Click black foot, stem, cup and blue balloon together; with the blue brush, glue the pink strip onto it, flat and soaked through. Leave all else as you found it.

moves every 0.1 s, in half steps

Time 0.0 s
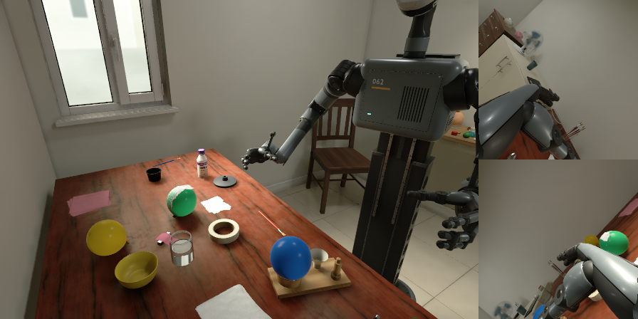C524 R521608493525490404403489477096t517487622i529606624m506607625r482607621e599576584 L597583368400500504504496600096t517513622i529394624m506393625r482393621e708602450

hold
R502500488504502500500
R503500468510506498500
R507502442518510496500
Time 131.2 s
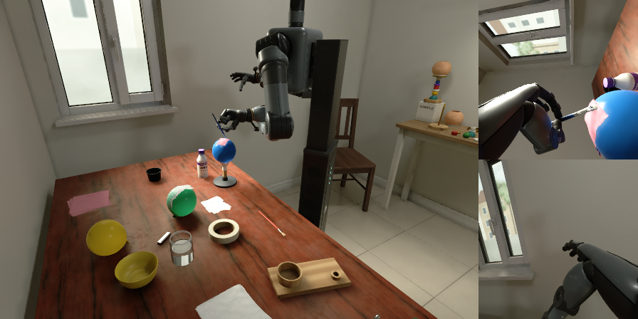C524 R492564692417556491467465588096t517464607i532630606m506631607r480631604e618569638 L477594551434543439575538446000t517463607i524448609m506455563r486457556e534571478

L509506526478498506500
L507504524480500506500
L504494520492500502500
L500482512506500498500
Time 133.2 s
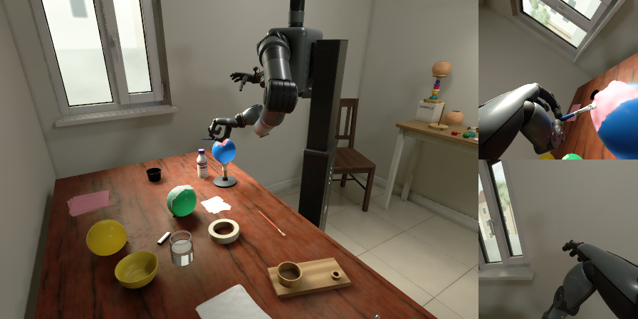C524 R492564692417556491467465588096t517464607i532630606m506631607r480631604e618569638 L471602531447583482584548475000t517464607i524448609m506455563r486457556e530541452

L494516480518500494500
L494518482518502494500
L494518482518500494500
L494518482518500494500
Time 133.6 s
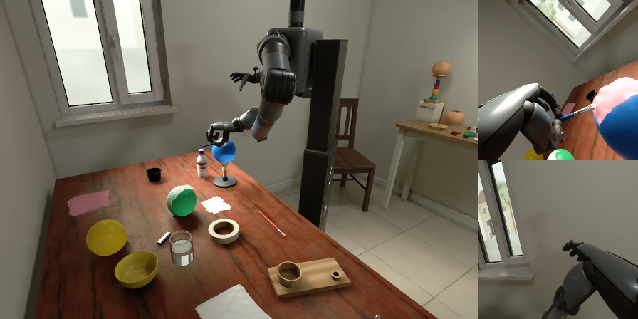C524 R492564692417556491467465588096t517464607i532630606m506631607r480631604e618569638 L469606528451587494586547481000t517464607i524448609m506455563r486457556e528533448

L494520484520500494500e484472492
L494522484520500496500e486478494
L496522486518500494500e488482496
L496522486518500494500
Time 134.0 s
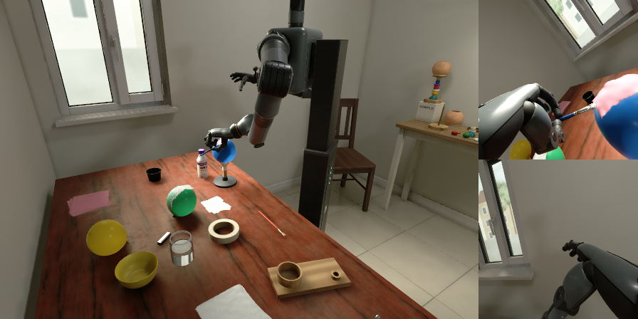C524 R492564692417556491467465588096t517464607i532630606m506631607r480631604e618569638 L468611525456589508588545488000t517464607i524448609m506455563r486457556e525528447

L496522488518500494500
L496520488518500494500
L494500488
L492476490498500502500
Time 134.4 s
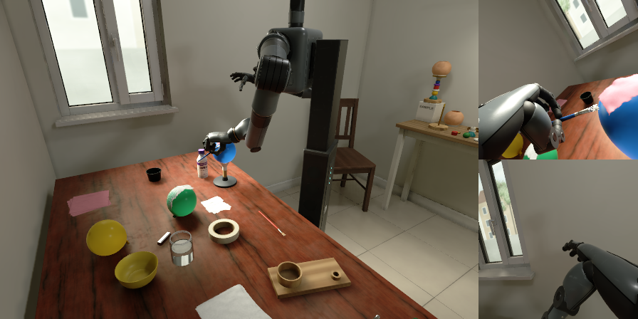C524 R492564692417556491467465588096t517464607i532630606m506631607r480631604e618569638 L467612522458589516590543492000t517463607i524448609m506455563r486457556e523524446

L496450512474502507500
L503432536452502511500e500522504
L509436552444502513500
L511450558446500513500
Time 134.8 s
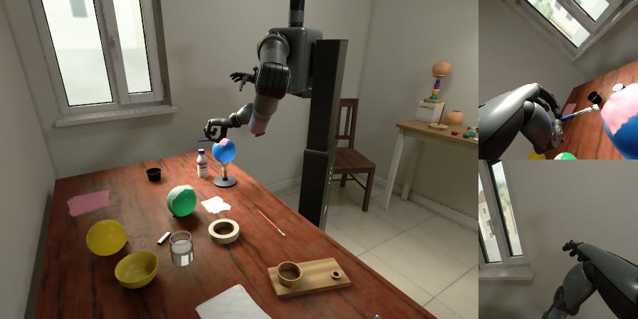C524 R492564692417556491467465588096t517464607i532630606m506631607r480631604e618569638 L468599529451586487586545476000t517463607i524448609m506455563r486457556e523529448

L511472548458500509500
L511494532472502505500
L508510514486502502500
L504516502
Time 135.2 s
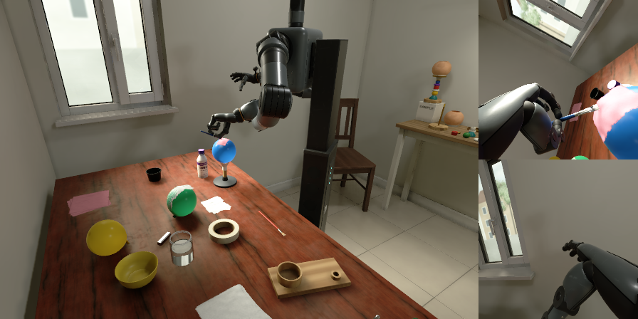C524 R492564692417556491467465588096t517464607i532630606m506631607r480631604e618569638 L470598535448581472585543468000t517463607i524448609m506455563r486457556e527545454

L500508508490500498500
L498496520480500496500
L501490528478500500500
L505490528478500504500
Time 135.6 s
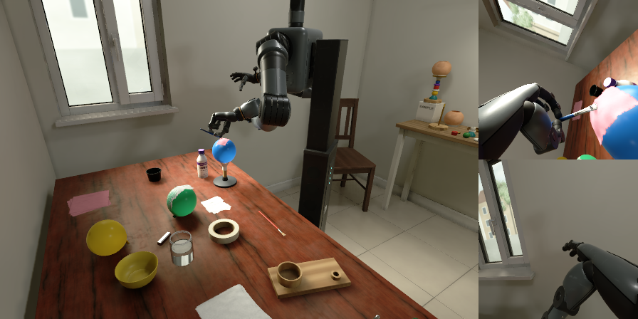C524 R492564692417556491467465588096t517464607i532630606m506631607r480631604e618569638 L470597539448577461585538462000t517463607i524448609m506455563r486457556e527553459

L507492528478500504500
L507492526478500506500
L509494526478500506500e491542542
L509496526476498507500
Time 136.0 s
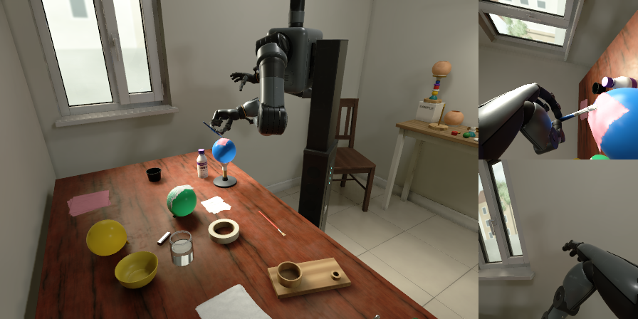C524 R492564692417556491467465588096t517464607i532630606m506631607r480631604e618569638 L471595544445566449583535456000t517463607i524448609m506455563r486457556e526563468

L509496526476498509500
L509498528478500506500
L509500528478500506500e511530542
L509500524478500506500e525528541
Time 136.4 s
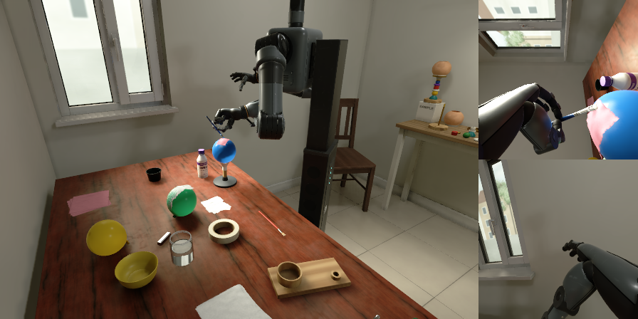C524 R492564692417556491467465588096t517464607i532630606m506631607r480631604e618569638 L473594550442553438581532451000t517463607i524448609m506455563r486457556e527570477

L506500514486500504500e519516526
Le506504508
L498500500
hold
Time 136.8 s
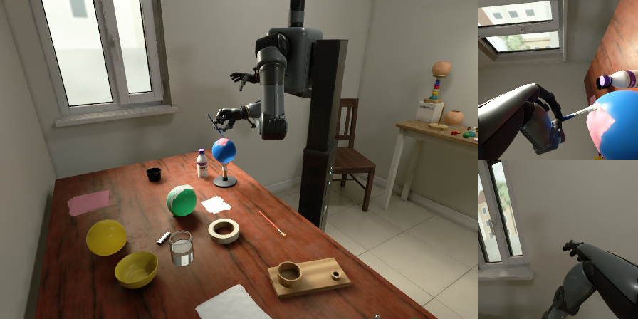C524 R492564692417556491467465588096t517464607i532630606m506631607r480631604e618569638 L473594551442550436581531450000t517463607i524448609m506455563r486457556e529572481

hold
hold
hold
L504502512490500502500e514510518
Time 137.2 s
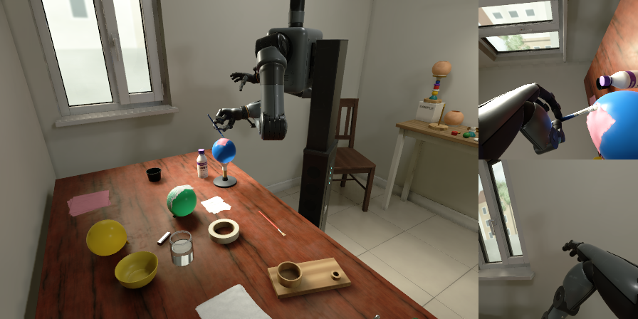C524 R492564692417556491467465588096t517464607i532630606m506631607r480631604e618569638 L473594551441549436581530450000t517463607i524448609m506455563r486457556e529572481

L506506522480500506500e527520537
L509506526476500509500e515520542
L509504528478500506500e487518536
L505494524e481512528
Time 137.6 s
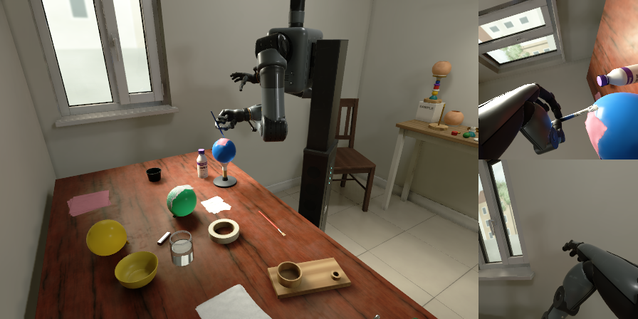C524 R492564692417556491467465588096t517464607i532630606m506631607r480631604e618569638 L475595557439535429580526445000t517463607i524448609m506455563r486457556e531577489

L496484514504500500500
L490478482528502493500
L487478448548502489500
L486486428554502489500
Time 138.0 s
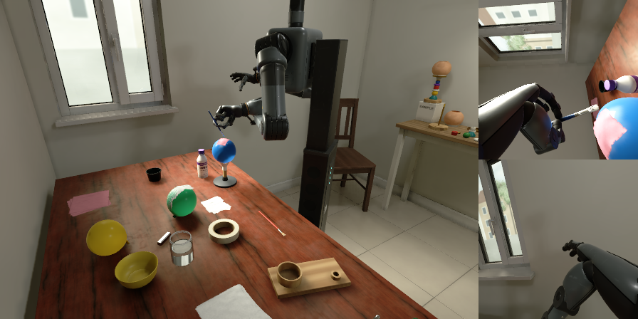C524 R492564693417556491467465588096t517464607i532630606m506631607r480631604e618569638 L473591551441555440581534452000t517463607i524448609m506455563r486457556e531573482

L486496428550504491500
L491508446538502493500
L497516468522500496500
L500520484510500498500
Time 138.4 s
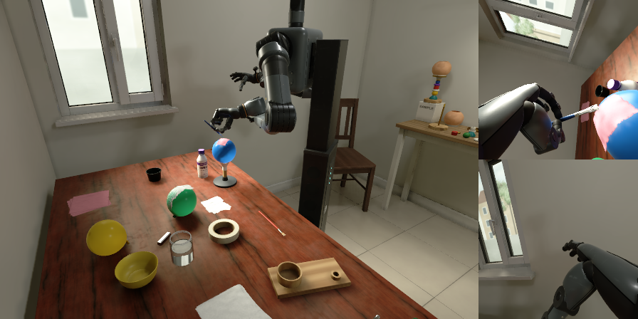C524 R492564692417556491467465588096t517464607i532630606m506631607r480631604e618569638 L472594541444571457582541460000t517463607i524448609m506455563r486457556e533560465

L500520490
L494516486506500496500
L488512482512500490500
L486510478518500488500e489466472
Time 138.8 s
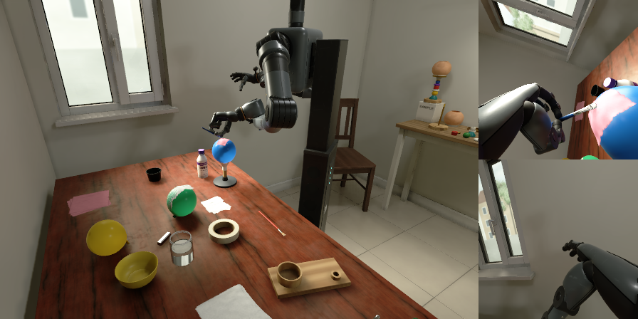C524 R492564692417556491467465588096t517464607i532630606m506631607r480631604e618569638 L470597538448576462584539463000t517464607i524448609m506455563r486457556e533555461

L486510478520500488500e487458468
L489514476520500490500
L492514478520500494500
L494514478520500494500
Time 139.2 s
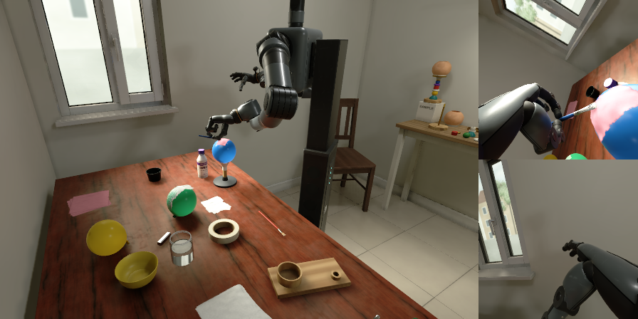C524 R492564692417556491467465588096t517464607i532630606m506631607r480631604e618569638 L468601534453585475587538469000t517464607i524448609m506455563r486457556e531546454

L494516478522500494500
L494518478522500494500
L494520478520500494500
L494520480520500494500
